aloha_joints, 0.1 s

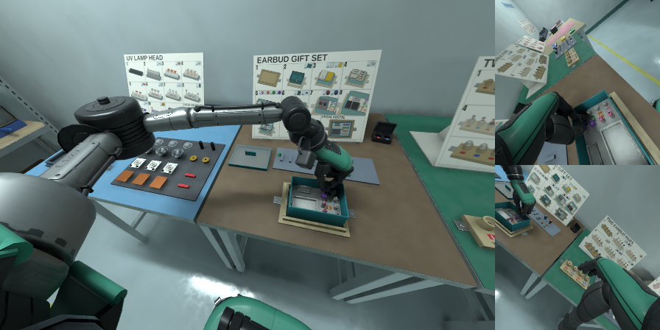R joints 92 135 -57 133 119 -67 -10, 302 -422 235, 0 0 -100, 98 21 0, 96, tips 15 -12 123, 21 106 124, 4 106 125, -13 107 122, -28 104 102. L joints 96 34 -90 103 92 -52 -12, 478 -40 63, 0 -1 -100, -21 98 -1, 0, tips 15 -41 124, 17 -52 125, 6 -44 69, -10 -41 61, -21 -40 55. Torso joints 181. Base. Camera 170 32 426, 62 30 -72, 36 -93 -8
[1.684, 0.599, -1.567, 1.799, 1.614, -0.901, -0.202, 0.00, 0.015, -0.041, 0.124, 0.017, -0.052, 0.125, 0.006, -0.044, 0.069, -0.010, -0.041, 0.061, -0.021, -0.040, 0.055, 1.606, 2.350, -0.998, 2.313, 2.082, -1.175, -0.177, 1.00, 0.015, -0.012, 0.123, 0.021, 0.106, 0.124, 0.004, 0.106, 0.125, -0.013, 0.107, 0.122, -0.028, 0.104, 0.102, 0.181, 0.000, 0.000, 0.000]

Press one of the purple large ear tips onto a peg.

[1.678, 0.598, -1.570, 1.795, 1.609, -0.897, -0.205, 0.00, 0.015, -0.048, 0.122, 0.018, -0.045, 0.123, 0.006, -0.044, 0.069, -0.011, -0.041, 0.061, -0.021, -0.040, 0.056, 1.606, 2.349, -0.998, 2.312, 2.081, -1.175, -0.176, 1.00, 0.015, -0.012, 0.123, 0.021, 0.106, 0.124, 0.004, 0.106, 0.125, -0.013, 0.107, 0.122, -0.028, 0.104, 0.102, 0.181, 0.000, 0.000, 0.001]
